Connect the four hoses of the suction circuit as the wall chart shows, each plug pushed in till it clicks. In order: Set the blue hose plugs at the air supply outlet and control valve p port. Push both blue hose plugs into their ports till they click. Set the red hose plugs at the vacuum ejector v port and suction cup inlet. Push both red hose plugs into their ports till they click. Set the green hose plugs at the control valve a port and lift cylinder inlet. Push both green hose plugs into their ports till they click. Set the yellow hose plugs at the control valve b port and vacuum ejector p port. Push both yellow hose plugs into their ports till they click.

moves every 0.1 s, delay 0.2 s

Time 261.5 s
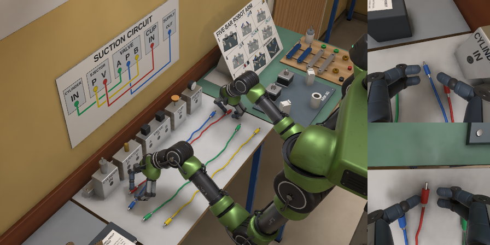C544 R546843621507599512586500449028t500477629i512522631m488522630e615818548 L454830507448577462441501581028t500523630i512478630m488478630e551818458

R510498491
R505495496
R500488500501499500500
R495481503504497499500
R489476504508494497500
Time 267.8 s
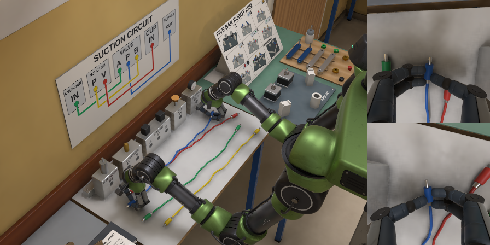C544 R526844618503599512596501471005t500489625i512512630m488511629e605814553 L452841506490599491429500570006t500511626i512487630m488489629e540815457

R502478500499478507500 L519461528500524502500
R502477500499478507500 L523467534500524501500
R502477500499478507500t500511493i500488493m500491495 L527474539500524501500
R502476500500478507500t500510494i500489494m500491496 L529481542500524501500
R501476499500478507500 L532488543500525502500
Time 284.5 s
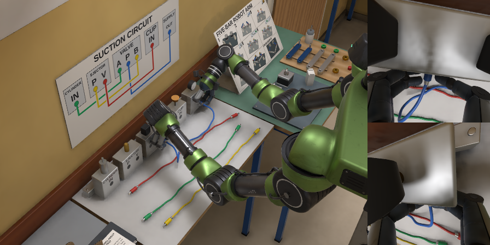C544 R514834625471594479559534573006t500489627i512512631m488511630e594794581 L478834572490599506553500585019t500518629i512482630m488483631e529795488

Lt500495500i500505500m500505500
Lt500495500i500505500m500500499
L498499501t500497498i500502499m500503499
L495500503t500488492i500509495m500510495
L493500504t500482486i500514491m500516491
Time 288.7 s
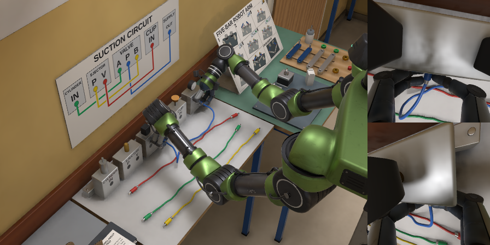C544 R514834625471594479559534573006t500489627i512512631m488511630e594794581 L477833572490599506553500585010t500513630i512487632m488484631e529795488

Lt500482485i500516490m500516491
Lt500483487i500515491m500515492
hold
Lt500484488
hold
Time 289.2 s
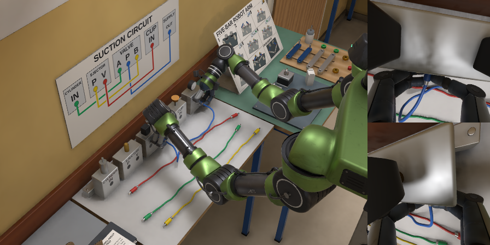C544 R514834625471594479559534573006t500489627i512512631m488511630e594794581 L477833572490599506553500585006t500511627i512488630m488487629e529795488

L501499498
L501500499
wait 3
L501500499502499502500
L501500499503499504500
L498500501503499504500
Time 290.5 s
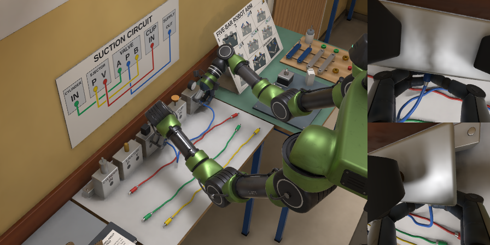C544 R514834625471594479559534573006t500489627i512512631m488511630e594794581 L477834572487599508553500585006t500510627i512488630m488487629e530796487

L493498503
L496498500
L498498499
L500498498
hold
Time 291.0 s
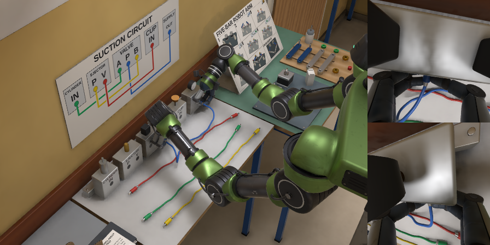C544 R514834625471594479559534573006t500489627i512512631m488510630e594794581 L477834572486599509552500585006t500510626i512487630m488487630e530796488

hold
hold
hold
L497499501
L495499503
L493499504
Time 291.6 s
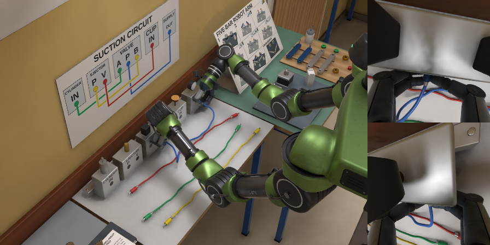C544 R514834625471594479559534573006t500489627i512512631m488511630e594794581 L477834572486599509552500585006t500510626i512487630m488487630e530797487

L491499505
L490499506
hold
L490498505
hold
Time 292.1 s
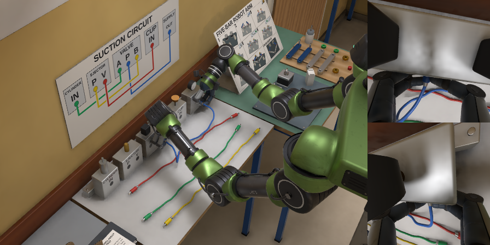C544 R514834625471594480559534573006t500489627i512512631m488510630e594794581 L477834573487599508552500585006t500509625i512487630m488487630e530796488

Lt500486492
hold
hold
L490498505
L489498506
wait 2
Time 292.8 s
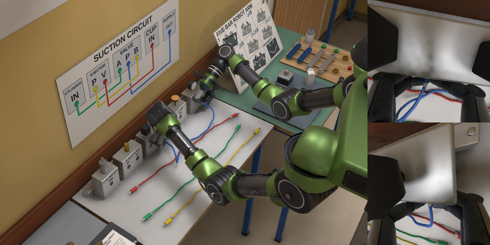C544 R514834625471594479559534573006t500489627i512512631m488510630e594794581 L477834573486599509552500585006t500509625i512487630m488487630e529795488

hold
L495498501
L499498499
L501498497
L502498496
hold
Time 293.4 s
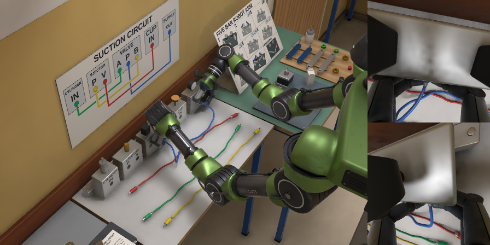C544 R514834625471594479559534573006t500489627i512512631m488511630e594794581 L476834573486599509552500585006t500509625i512487630m488487630e529795488

L502498497
hold
hold
Rm500486492
Rt500511493i500491494m500492495 Lt500492495i500511494m500509494
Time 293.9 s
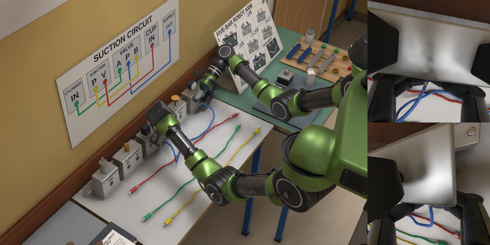C544 R514834625471594479559534573006t500489627i512512631m488511630e594794581 L476834573486599509552500585006t500510626i512487630m488487631e530796488

Rt500499499i500501498m500503499 Lt500504501i500500498m500499498
Rt500490502i500509499m500510500 Lt500512503i500492500m500492500
Rt500488502i500510500m500511500 Lt500513504i500491500m500491500
Rt500488502i500510500m500510500 Lt500512503i500491500m500491500
Rt500495501i500504501m500505501 Lt500505501i500496500m500496500
Ri500501500m500501500 L500500499t500501500i500499500
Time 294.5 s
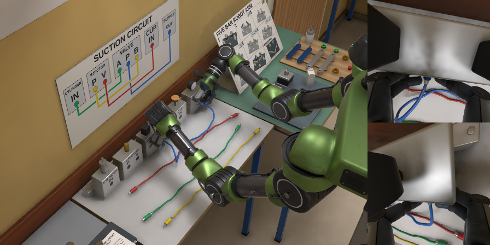C544 R515834624471594479559534573023t500479629i512520630m488519630e594795581 L477834573486599509552500585023t500520629i512480630m488480630e530796488

Rt500501500
R501497498m500499500 L501497498
R501495498501501500500 L502494498
R502491497502504500500 L503488496500498502500
R503488496505508499500 L504483495501496503500
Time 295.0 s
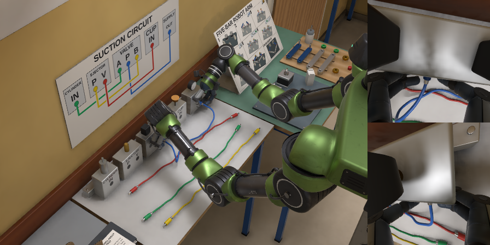C544 R515834624471594479559534573029t500477629i512522631m488522630e594795581 L477834573486599509552500585029t500523629i512478630m488478630e530796488

R505483495508513498500 L505478489501493506500
R509480492510518498500 L505475482502491507500
R513478490512521497500 L502476474502489509500
R517478488512522497500 L498480467502488509500
R520481488513522497500 L492485463502488510500
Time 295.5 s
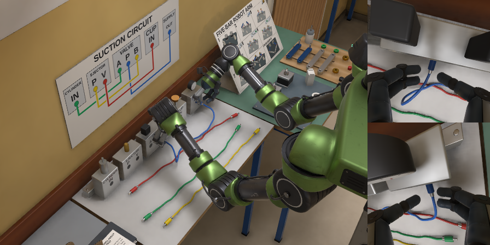C544 R516828623471595492570527566028t500477629i512522631m488522630e597800575 L478826569479597509545502589029t500523629i512478630m488478630e533799486

R522484488513523497500 L487490461502488510500
R525488489513523497500 L483494461501488509500
R527491490513523497500 L481496462501489509500
R528494491513522497500 L480498462501489509500
R528496492513522497500 L479499463502489510500
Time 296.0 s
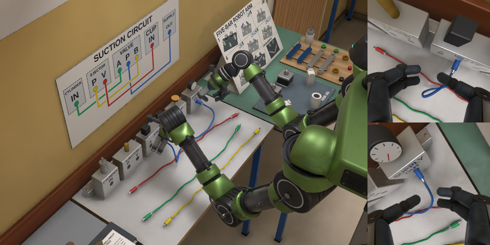C544 R525822620477596518589513543028t500477629i512522630m488522630e604810562 L473821554465594507529504596029t500523629i512478630m488478630e538807477

R528498492513522497500 L478500462502488510500
R528501492513522497500 L479501463502488510500
R528504492513523497500 L479503463502488510500
R527507493513523497500 L480506463502488510500
R525511493513523497500 L480509464501488510500
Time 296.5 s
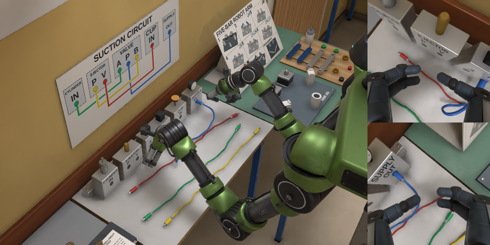C544 R537821617490591540599504515028t500477629i512522630m488522630e612817550 L464821539453588503513504599029t500523629i512478630m488478630e542812468

R522515493513522497500 L482513465501488510500
R518518494513522497500 L485517470502489509500
R513519495513522497500 L489520475502489509500
R509515496511519497500 L493517482502491508500
R505510497508514497500 L496512488501493507500
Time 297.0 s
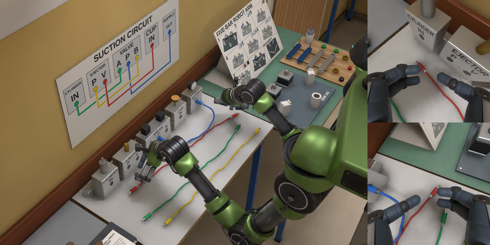C544 R546826615510582556599500483028t500477629i512522630m488522630e621821539 L456826525442581496496502600029t500523629i512478630m488478630e548817459

R503505498505509498500 L498507493500495505500
R502503499
L501501499500499501500
hold
hold
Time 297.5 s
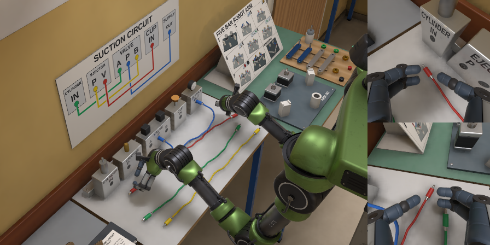C544 R548830615522577561594499467028t500477629i512522630m488522630e622821536 L454830521436576492487500599029t500523629i512478630m488478630e552819455

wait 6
R501501501498501502500 L500500499501498497500
R502503503494503503500 L499503498502496494500
R502507505490505506500 L497507496503494489500
R502511507486507507500 L496512495504492485500
R502515507484508509500 L496516495505491482500
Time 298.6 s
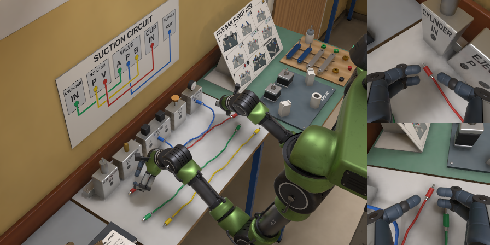C544 R548831615521579557594500465028t500477629i512522630m488522630e622821536 L454831521439579491485500599029t500523629i512478630m488478630e552818455

R502517506482509509500 L497517497506491481500
R502519503482509509500 L498518498506491480500
R502518502482509509500 L499517499505491480500
R501517501482508509500 L499517499505490481500
R502516501483508509500 L499516499505490481500
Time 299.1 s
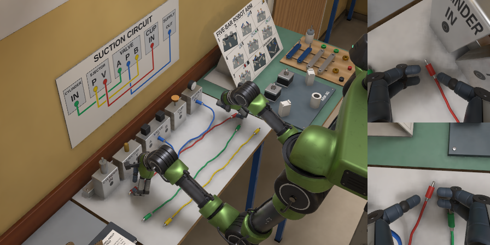C544 R549838617516592535589502454028t500477629i512522630m488522630e619820540 L453838520463592491473498596029t500523629i512478630m488478630e545816458

R501514501485507508500 L499514499505492484500
R501511501489506507500 L499511499504494487500
R501508501493504504500 L500508499
R501506500 L500506499501498496500
Rm500501501
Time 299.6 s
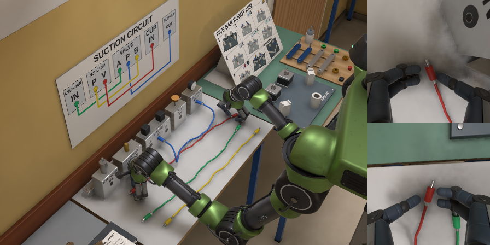C544 R549844617508599513584501445028t500477629i512522630m488521630e618819544 L453844520486599495462500592028t500523629i512478630m488478630e538813461

Rt500500501 Lm500500501
hold
Rm500501502 Lt500501502m500500502
Rt500499502
hold
Rt500504501i500495500m500496501 Lt500496501i500505500m500504501
hold
Ri500495500 Lt500496500m500505500
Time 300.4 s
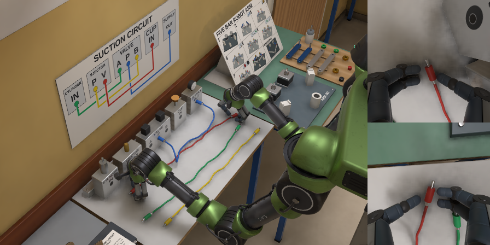C544 R549844617506599511583501444027t500478629i512522630m488522630e618819545 L453844520488599496460499592028t500522629i512478630m488478630e536812461

Rt500504501i500495500m500496501 Lt500496500i500505500m500504500
Rt500504501i500496500m500496501 Lt500496501m500504501
Rt500502499i500498499m500499500 Li500500501
Rt500509495i500493496m500494497 Lt500495498i500504498m500503499
Rt500513492i500490495m500491496 Lt500490493i500509495m500507496
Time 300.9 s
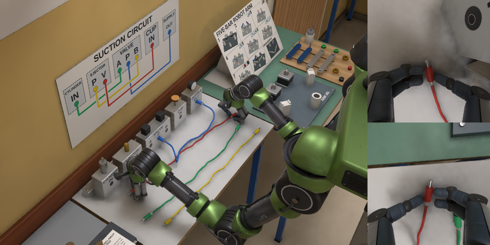C544 R548844617506599512583501444016t500483629i512515631m488516630e618819545 L453844520488599496460499592016t500517628i512484631m488484630e536812461

Rt500511494i500491496m500492497 Lt500488491i500511493m500508495
Rt500507498i500492497m500495500 Lt500492495i500508495m500505498
Rt500505498i500493497 Lt500494498i500508497m500505500
Rt500504499i500494498m500496500 Lt500495499
R501503499t500504499m500497500
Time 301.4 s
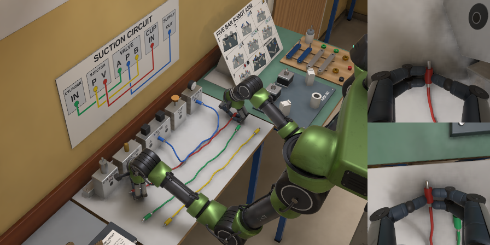C544 R549845617507599511583500444007t500488626i512513629m488512627e618819545 L453845520488599495460500592008t500512625i512487628m488488627e536812461

Rt500503500i500495499m500498501 Lm500504500
Rt500504499i500494498m500497500 Lt500493497
R501501499t500510494i500490495m500493497 L501502499t500487493i500512494m500509497
R500498499500499500500t500515490i500485492m500489495 L501500500t500486491i500514492m500510495
R500492498500496501500m500488495 L501496500500503501500t500486491m500511495
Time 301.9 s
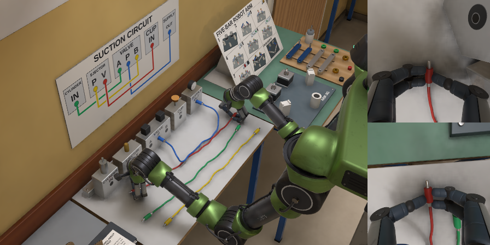C544 R549844617507599511583500444007t500488627i512513630m488511628e618819545 L453845520488599495460500592008t500513626i512487629m488488628e536812461

R500484498501492502500 L501491500500505501500i500515492m500512495
R500475495501486503500t500511493i500487493m500490495 L502484500500509502500t500487493i500513493m500511496
R501468492501481504500t500509496i500489494m500492496 L503478500500512502500t500491496i500510495m500508497
R502463488501477505500 L504474501500515502500
R502461484500476505500t500511494i500487493m500490495 L504473502500515502500
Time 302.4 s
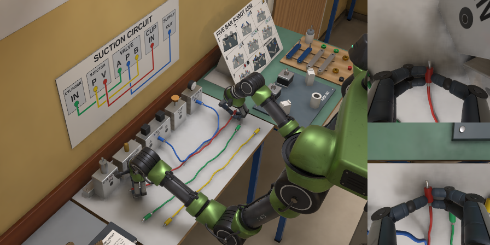C544 R548839616504599512588502453005t500490625i512513631m488511629e618819545 L453842520487599495466500594007t500512626i512488630m488489629e536812461

R500462479500476505500t500513492i500485492m500488494 L504472504501515501500t500490494i500511494m500508495
R496465474500476506500t500515490i500484490m500487492 L505472504501515501500t500490495i500510494
R491472469500476506500 L506472506500515501500
R486479466500476506500i500484490m500486492 L509474507500515502500
R480487465500476505500 L513477510500516501500
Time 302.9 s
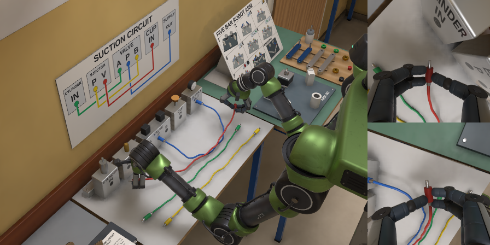C544 R548825609492599512598510484005t500490626i512513631m488511630e618819546 L455831522484599499487499599007t500513627i512488630m488489629e533811462

R475493467500476505500 L516481512500516501500
R469497470500476505500t500513492i500485491m500487493 L518486515500515501500
R465500475500476506500t500510494i500487493m500490494 L520491516501515501500
R462503480500476506500t500510495i500488493m500490495 L521496517501515501500
R461506485500476506500 L522501517501515501500
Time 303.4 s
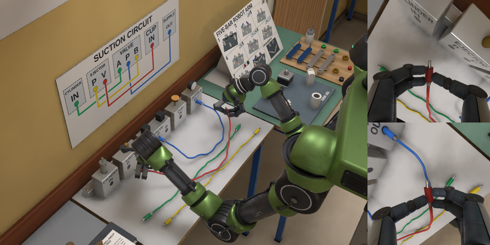C544 R538820595482598509597517518005t500490626i512513631m488511630e617819546 L460823526482598503509499600007t500512627i512488630m488489629e532809465

R460509490500476506500 L521506518500515502500
R460513495500476506500t500511493i500487492m500489493 L518511517500515502500
R462518501500477506500t500510494i500487493m500490494 L513517515500515501500
R465522505500477506500t500512493i500486492m500488493 L508521513501515501500
R471521507500477506500t500514491i500484491m500487492 L505521510501515501500
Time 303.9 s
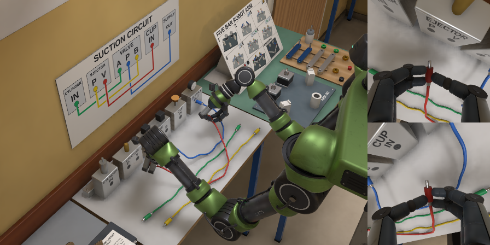C544 R521824590472596501584524549005t500490627i512513631m488511631e610816549 L468824534481598507530499595007t500512627i512488630m488489629e534810466

R477519507500477506500t500515489i500483489m500486491 L503518507501515501500
R485513506500480506500 L502513505501513501500
R491509503500485504500t500514491i500484490m500487492 L501508502500510501500
R495504502500490503500t500510495i500487493m500489494 L501504501500506501500
Rm500490494
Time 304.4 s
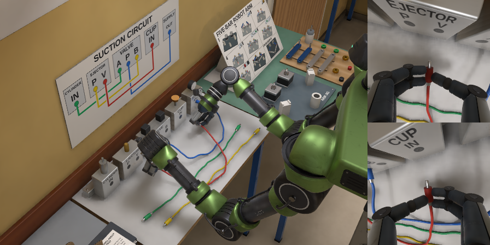C544 R510832593466594491562529573004t500491626i512513632m488511630e603812556 L470832538481598512548499587007t500512627i512488630m488489629e535810466

hold
hold
hold
R493500504497500496500 L492500505497503496500
R485500509495499492500 L484501510495506493500
R477500514493499489500 L475500516494508491500t500491495m500509494
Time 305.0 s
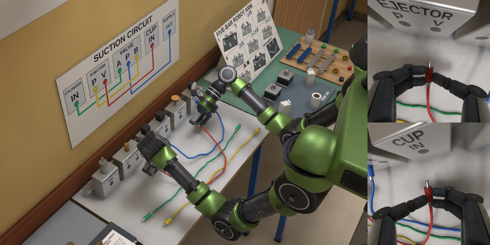C544 R509833593465593489557530576005t500490626i512513632m488511631e601811558 L470833538481597512552499585007t500512627i512488630m488489629e535810466

R475500516493499490500 L473501518494508491500
R480499513495499493500t500511494i500486492m500489494 L479499514t500490495i500511494
R488498508t500513492i500485491m500487493 L487498509498503497500t500488493i500512492m500510493
R494498504t500514490i500483489m500486491 L494497504t500487492i500514492m500512492
R496498503t500511493i500486491m500488493 L496498503t500490494i500511493m500509494
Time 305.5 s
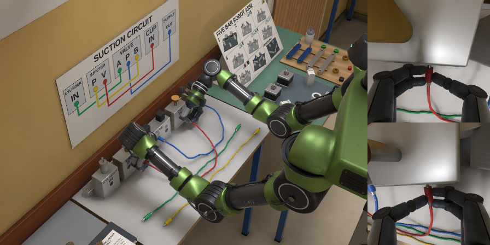C544 R501833599477595480560530575005t500490626i512513632m488511631e590801567 L461834544493600506560499580007t500513627i512488630m488489629e522799475

R496498503t500510494i500487492m500489494 L496499503t500491496i500510494m500508495
R496499503 L495499503
R497500502
R498499501t500512493i500485491m500488493 Lt500489494i500512493m500510494
Rt500513491i500484490m500486491 Lt500487492i500513492m500511493
